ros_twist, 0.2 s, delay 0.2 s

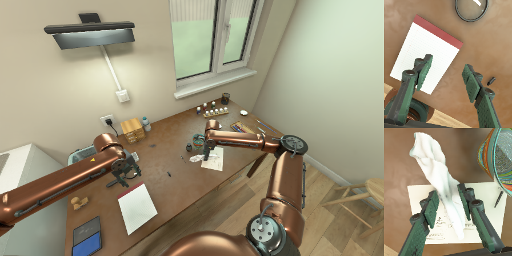R 571 -389 778, 4 6 -100, 85 -53 0, 39. L 599 60 899, 0 0 -100, 33 -94 0, 60. Camera 198 -44 1532, 61 -38 -70, -53 -85 0

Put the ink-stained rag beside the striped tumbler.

right_twist: {linear: {x: -0.028, y: -0.019, z: 0.142}, angular: {x: 0.00, y: 0.00, z: 0.00}}
right_gripper: {position: 0.050}
left_twist: {linear: {x: 0.000, y: 0.000, z: 0.000}, angular: {x: 0.00, y: 0.00, z: 0.00}}
left_gripper: {position: 0.060}
